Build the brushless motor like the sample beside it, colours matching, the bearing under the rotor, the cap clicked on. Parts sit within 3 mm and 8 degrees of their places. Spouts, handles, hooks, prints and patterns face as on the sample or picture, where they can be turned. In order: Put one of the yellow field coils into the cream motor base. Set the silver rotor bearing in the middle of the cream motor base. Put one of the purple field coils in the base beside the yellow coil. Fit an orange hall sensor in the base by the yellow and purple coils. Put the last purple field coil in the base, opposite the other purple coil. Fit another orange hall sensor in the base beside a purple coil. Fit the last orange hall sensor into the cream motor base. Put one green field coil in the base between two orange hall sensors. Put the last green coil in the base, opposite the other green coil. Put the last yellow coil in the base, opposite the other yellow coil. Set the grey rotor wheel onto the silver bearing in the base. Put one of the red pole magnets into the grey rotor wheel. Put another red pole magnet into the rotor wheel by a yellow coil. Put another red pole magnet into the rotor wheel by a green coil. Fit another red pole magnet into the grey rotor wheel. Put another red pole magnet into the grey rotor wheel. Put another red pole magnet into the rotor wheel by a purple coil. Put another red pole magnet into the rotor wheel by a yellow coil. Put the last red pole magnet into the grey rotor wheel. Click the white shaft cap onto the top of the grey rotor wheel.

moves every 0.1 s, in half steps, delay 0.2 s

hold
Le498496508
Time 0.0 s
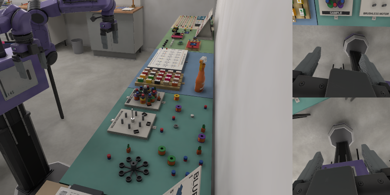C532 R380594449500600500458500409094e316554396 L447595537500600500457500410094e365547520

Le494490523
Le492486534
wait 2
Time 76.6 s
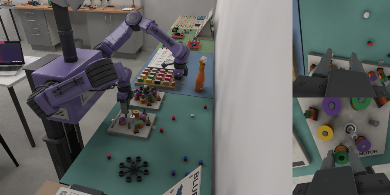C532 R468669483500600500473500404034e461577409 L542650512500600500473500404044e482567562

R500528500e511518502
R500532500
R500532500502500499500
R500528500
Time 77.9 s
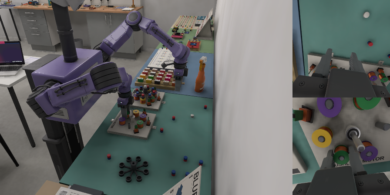C532 R468677483500600500473500404044e463581410 L542650512500600500473500404044e482567562

R500496500
R500476500
R500452500e488480486
R500426500e480470482
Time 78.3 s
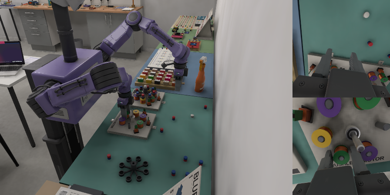C532 R468676483500600500473500404043e463580410 L542650512500600500473500404044e482567562

R501410494e475464474
R512404475e468462457
R528412449e464470437
R546442418e466490419
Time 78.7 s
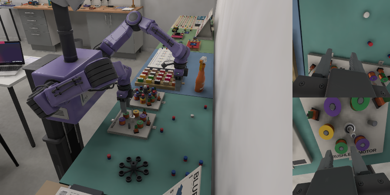C532 R469662482501600500473501404043e458574405 L542650512500600500473500404044e482567562

R557474396498500501508e470510407
R562500382e472526406
R566512380e472532410
R566518380e470536417
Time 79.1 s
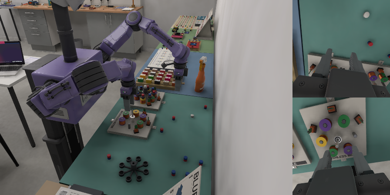C532 R478655466500600500473500404051e453574390 L542650511500600500473500404044e482567562

R566520380e468536422
R566520380500500500500e467538431
R564518378e467536438
R564518378e468534447
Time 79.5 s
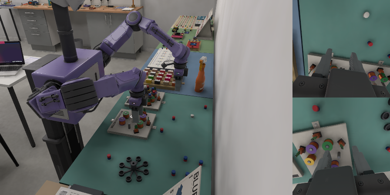C532 R489657445500600501473501404051e447581375 L542650512500600500473500404044e482567562

R566518380e473536453
R566518380e477534463
R566518380e481534469
R566516380e485534474
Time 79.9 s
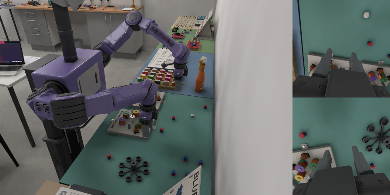C532 R501661424500600501473501404051e442587367 L542650511500600500473500404044e482567562

R566518380e492532481
R566516380e498532487
R566518380e505530494
R566516380e512530499
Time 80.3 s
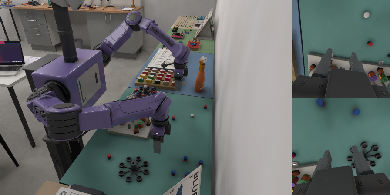C532 R512664403500600501473501404051e440593363 L542650511500600500473500404044e482567562

R567516382e519530506
R567518382e523530513
R565520383e534536521
R561526390
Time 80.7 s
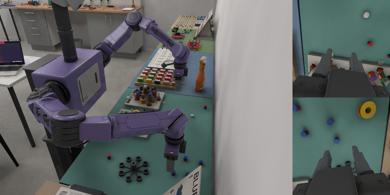C532 R524667382499600501473501404051e443598363 L542650511500600500473500404044e482567562

R555532404
R541536433
R524534461
R511524485
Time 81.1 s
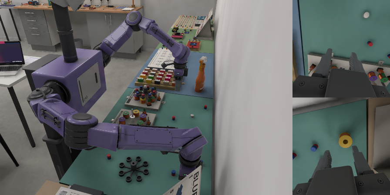C532 R533672365499600501473501404051e451605369 L542650511500600500473500404044e482567562

hold
hold
hold
hold
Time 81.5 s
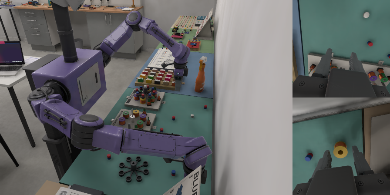C532 R535675363500600501473501404051e452607370 L542650511500600500473500404044e482567562

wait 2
R499512503
R498524504
R496536505
R498536504
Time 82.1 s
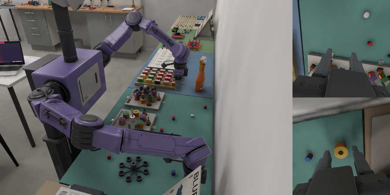C532 R535676363500600500473500404051e452607370 L542650511500600500473500404044e482567562

R498526501
hold
hold
hold
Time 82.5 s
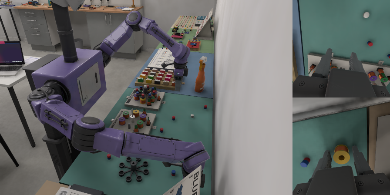C532 R534681364500600500473500404051e452610371 L542650511500600500473500404044e482567562

R500500500500500500471
hold
hold
hold
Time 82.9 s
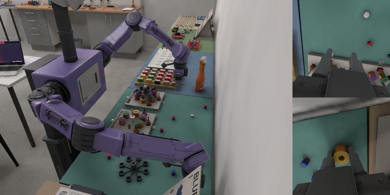C532 R534681364500600500473500404035e452610371 L542650511500600500473500404044e482567562

R499492503
R498480504
R488464521
R471454546e467468469
R451452577
R437458596
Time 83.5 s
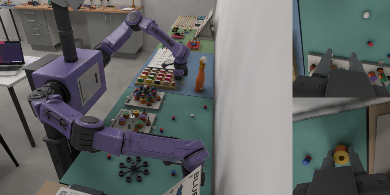C532 R533678365500600500473500404035e450606368 L542650511500600500473500404044e482567562

R429466609
R427474616e463466477
R426476619e470470484
R426478619e480474492
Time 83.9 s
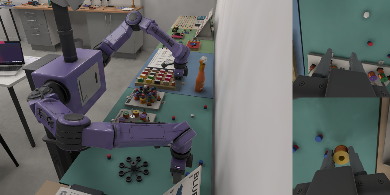C532 R525671379501600500473500404035e443600363 L542650511500600500473500404044e482567562

R425478617
R425478617
R425476617
R428476617e507468517
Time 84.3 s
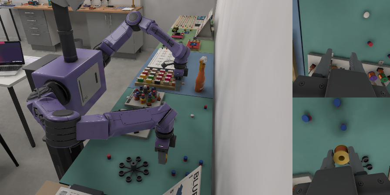C532 R510667402501600500473500404035e439594361 L542650511500600500473500404044e482567562

R428476617e513468523
R428478617e520468530
R425478617e523462537
R425476617e527458547
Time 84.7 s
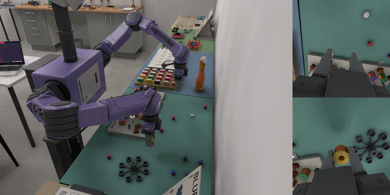C532 R498663422500600500473500404035e440587365 L542650511500600500473500404044e482567562

R425480617e532460553
R428484617e536464560
R432502610e540472565
R440528597e544488564
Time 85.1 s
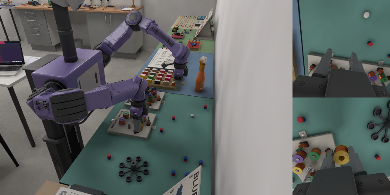C532 R485659442500600500473500404035e445580374 L542650511500600500473500404044e482567562

R455546569e542504554
R475550541e532512536
R488538518e520514518
R496522505e510512508
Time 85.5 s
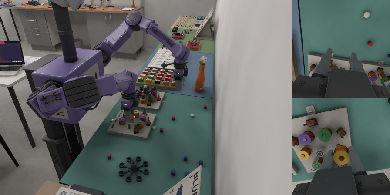C532 R475664458500600500473500404035e452579383 L542650512500600500473500404044e482567562

hold
hold
hold
R500502500
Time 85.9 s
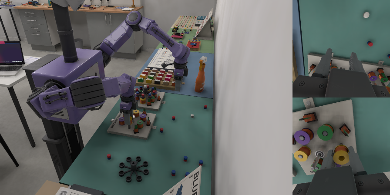C532 R474668459500600500473500404035e454581384 L542650511500600500473500404044e482567562

R500506500
R500510500
R500512500
R500518500
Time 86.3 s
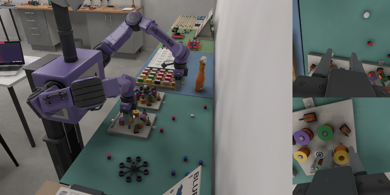C532 R474669459500600500473500404035e454581384 L542650512500600500473500404044e482567562

R498524501
R500530500
R500532500e512518507
R500532500e512520504
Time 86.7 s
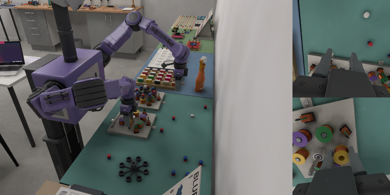C532 R474673459500600500473500404035e455582385 L542650512500600500473500404044e482567562

R500528500e509516503
R500518500e507512503
Re503508501
hold
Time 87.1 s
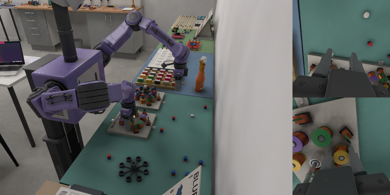C532 R474677459500600500473500404035e457585386 L542650511500600500473500404044e482567562

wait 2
R500502500
R500500500500500500510
R500500500500500500509
hold
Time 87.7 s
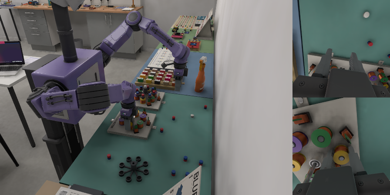C532 R474677459500600500473500404035e457585385 L542650511500600500473500404044e482567562

hold
R500496500
R500476500
R501452497
R502430489e471466483
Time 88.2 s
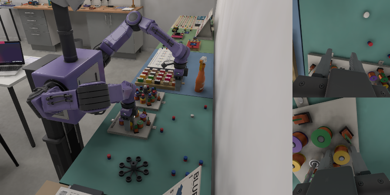C532 R474677459500600500473500404044e456585385 L542650511500600500473500404044e482567562

R504424473e461468468
R508442437e447484440
R512466397e432504415
R517490369e423524402
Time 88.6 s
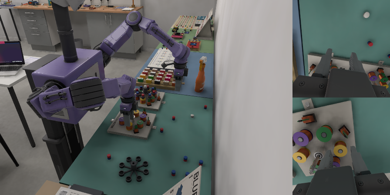C532 R475665456500600500473500404044e450579380 L542650512500600500473500404044e482567562

R518504359498500501497e418534406
R518512359e415538415
R519514361e415544425
R519514361e413546433
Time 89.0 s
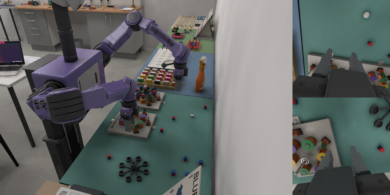C532 R478663438500600501473501404042e440583367 L542650511500600500473500404044e482567562

R519516361e418546444
R516524368e426544456
R515532381
R512536414
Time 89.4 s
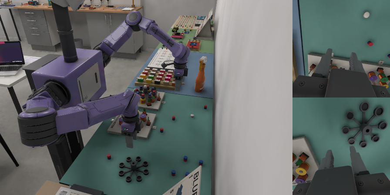C532 R481665414500600501473501404041e425591354 L542650512500600500473500404044e482567562

R507536447
R503524476
hold
hold
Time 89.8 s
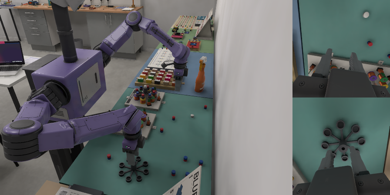C532 R483671397500600500473500404041e417597350 L542650511500600500473500404044e482567562

R500502500
hold
R500504500
R499514503
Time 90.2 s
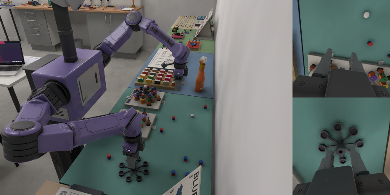C532 R483672396500600500473500404041e416597350 L542650511500600500473500404044e482567562

R498530504
R498540504
R498542501
R500530500
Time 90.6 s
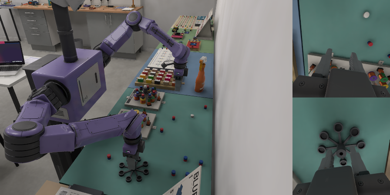C532 R483676397500600500473500404041e418598350 L542650511500600500473500404044e482567562

hold
R500504500
hold
R498500501500500500460
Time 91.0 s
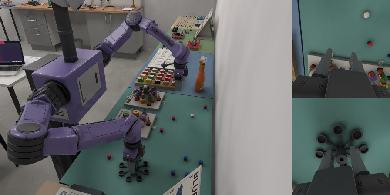C532 R483680397500600500473500404041e419599350 L542650511500600500473500404044e482567562

R500500500
hold
hold
R500498500
R499486503
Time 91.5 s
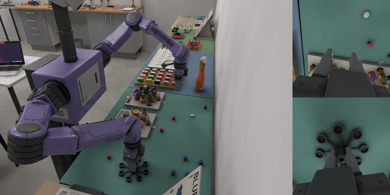C532 R483680397500600500473500404023e419599350 L542650511500600500473500404044e482567562

R500468507e493498497
R499446530e502484503
R495432557500498500500
R493432589500496500500
R494438611
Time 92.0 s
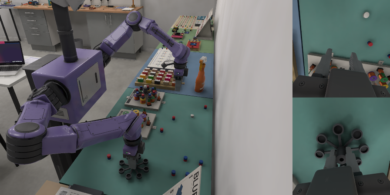C532 R483674400500600500473500404023e419596351 L542650511500600500473500404044e482567562

R492448627500496500500e569446547
R493452631e576448557
R491456632e577450566
R491456632503498501500e574448576
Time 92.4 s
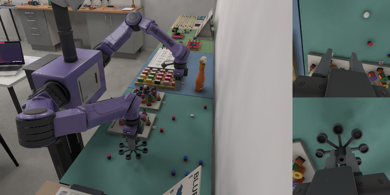C532 R482664419500600499475499403023e430587359 L542650512500600500473500404044e482567562

R490458633503496501500e569450583
R491456635e565454591
R492456634e560458597
R492460634502498499500e553462602
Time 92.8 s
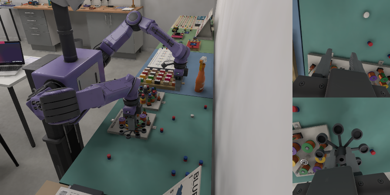C532 R480656441500600499477499403023e443578373 L542650511500600500473500404044e482567562

R493474628e548472603
R493490617502496499500e544484596
R496510585
R498522550
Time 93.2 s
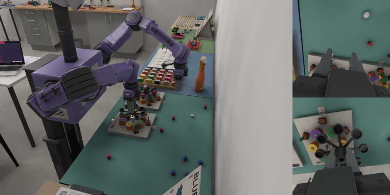C532 R479650461500600499478499402023e450573386 L542650512500600500473500404044e482567562

R500520522
R501512504
hold
hold
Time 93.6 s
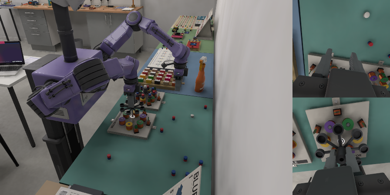C532 R478653473500600499479499402023e455572396 L542650512500600500473500404044e482567562

hold
R500502500
R502506499
R501512497
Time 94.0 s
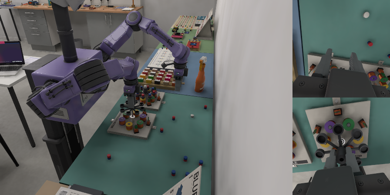C532 R478653473500600500479500402023e455573396 L542650511500600500473500404044e482567562

R499516498
R500524500
R500534500e513518501
R500542500
